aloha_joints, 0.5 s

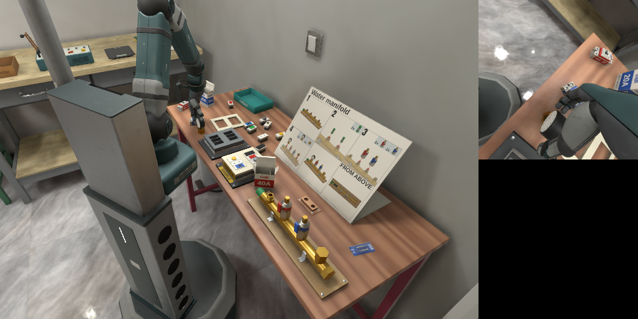R joints -18 21 123 37 -41, 405 104 62, -31 -52 -80, 41 69 -60, 69, tips 15 5 124, 21 89 125, 4 89 125. Torso joints 591. Base. Camera -452 -621 721, 67 40 -62, 51 -86 -1
[-0.322, 0.360, 2.143, 0.638, -0.714, 0.72, 0.015, 0.005, 0.124, 0.021, 0.089, 0.125, 0.004, 0.089, 0.125, 0.591, 0.000, 0.000, 0.000]

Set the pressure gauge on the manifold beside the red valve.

[-0.321, 0.358, 2.148, 0.635, -0.715, 0.57, 0.015, 0.013, 0.124, 0.021, 0.080, 0.125, 0.004, 0.082, 0.125, 0.591, 0.000, 0.000, 0.000]
